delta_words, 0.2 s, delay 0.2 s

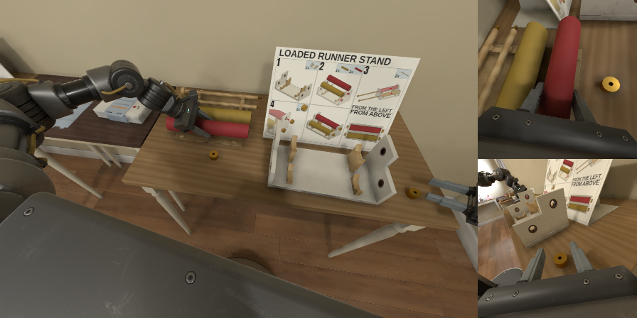R 549 475 237, -74 29 60, 63 0 78, 48. L -113 488 497, 64 76 13, -14 28 -95, 52. Base. Camera 526, 0 81 59, 100 0 0

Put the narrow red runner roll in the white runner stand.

R near 1 tipaway 0 L right 47 up 68 away 14 tipaway 4 cw 1 tipright 1 close 6 B500500500
